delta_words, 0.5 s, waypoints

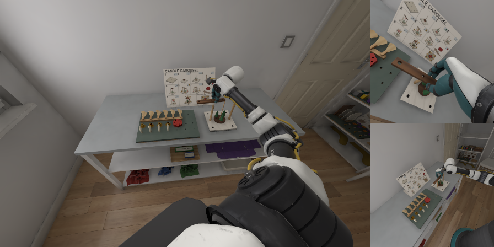R 191 450 640, 0 100 0, -11 0 99, 19, tips 15 31 124, 24 64 125, 7 65 125, -10 43 56, -22 42 51. Base. Head -36 45. Camera 683, 1 72 69, 100 -1 0

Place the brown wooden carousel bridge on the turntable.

R right 106 up 3 away 50 cw 1 close 15t502519493i498490497m499491496r500500500l500500500 B500501500
